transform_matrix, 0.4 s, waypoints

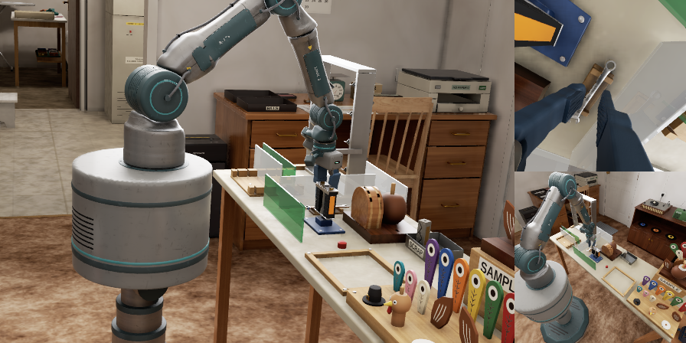R 569 -65 49, 10 5 -99, 9 99 6, 23. Base. Camera -861 -1468 658, 62 74 -26, 78 -63 7
matrix: -0.991 0.086 0.101 0.569 0.091 0.995 0.049 -0.065 -0.096 0.058 -0.994 0.049; gripper: 0.023
base: 0.000 0.000 0.000

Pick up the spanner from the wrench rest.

matrix: -0.991 0.086 0.100 0.568 0.091 0.995 0.049 -0.068 -0.095 0.058 -0.994 0.023
base: 0.000 0.000 -0.001
